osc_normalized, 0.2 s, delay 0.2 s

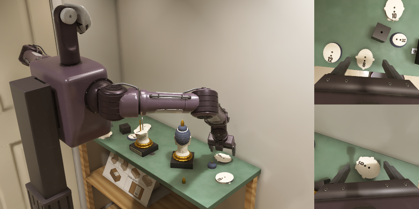R 654 -229 48, 45 21 -87, 42 -91 0, 94. L 391 364 83, 26 1 -96, 4 -100 0, 90. Base. Camera -513 -1117 948, 60 69 -41, 75 -66 -3

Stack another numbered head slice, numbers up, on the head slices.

[0.000, 0.000, 0.000, 0.000, 0.000, 0.000, -0.71, -0.005, 0.003, -0.070, 0.003, 0.007, -0.015, -0.63, 0.000, 0.000, 0.000]
